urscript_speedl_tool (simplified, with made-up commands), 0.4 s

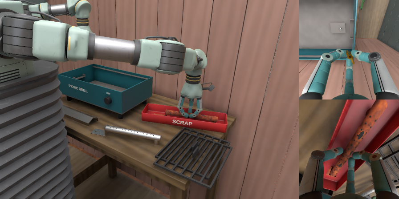R 184 469 899, 0 100 1, -25 1 -97, 22, tips 0 -26 145, 8 13 141, -10 13 142. L -334 299 1236, 0 100 0, -100 0 4, 8, tips 0 14 145, 9 -5 144, -10 -5 144. Base. Camera 510, 1 41 91, 100 -2 0

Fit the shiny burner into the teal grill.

right: speedl(in_tool([-0.076, 0.076, -0.089, 0.00, 0.00, 0.00]), a=5)
right: rq_move(173)
right: set_thumb([0.000, -0.005, 0.002])
right: set_index([0.028, 0.002, 0.008])
right: set_middle([-0.026, 0.002, 0.007])
left: speedl(in_tool([0.000, 0.000, 0.000, 0.00, 0.00, 0.00]), a=5)
left: rq_move(217)
left: set_thumb([0.000, 0.000, 0.000])
left: set_index([0.002, 0.000, 0.000])
left: set_middle([-0.003, 0.001, 0.000])
set_base([0.000, 0.000, 0.000])
